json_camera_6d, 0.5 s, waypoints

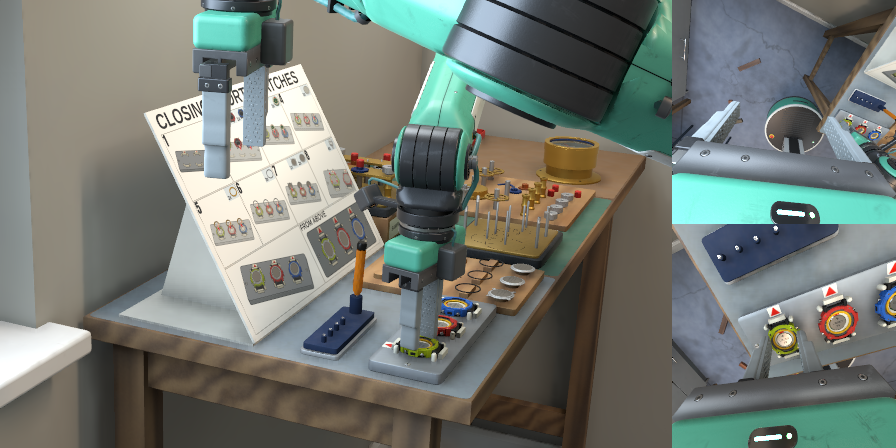R 97 125 1293, -4 95 30, 55 -23 80, 33. L -87 -68 981, -4 95 30, 19 -29 94, 110. Base. Camera 545, 4 -95 -30
{"right": {"position": [0.097, 0.125, 1.293], "rotation": [-0.836, -0.202, 0.511, 0.547, -0.230, 0.805], "gripper": 0.033}, "left": {"position": [-0.087, -0.068, 0.981], "rotation": [-0.981, -0.094, 0.167, 0.188, -0.290, 0.938], "gripper": 0.110}, "base": [0.000, 0.000, 0.000]}

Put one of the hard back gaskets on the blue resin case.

{"right": {"position": [0.115, 0.097, 1.329], "rotation": [-0.839, -0.200, 0.506, 0.542, -0.234, 0.807], "gripper": 0.038}, "left": {"position": [-0.087, -0.068, 0.982], "rotation": [-0.981, -0.095, 0.168, 0.188, -0.290, 0.938], "gripper": 0.110}, "base": [0.001, 0.000, 0.000]}
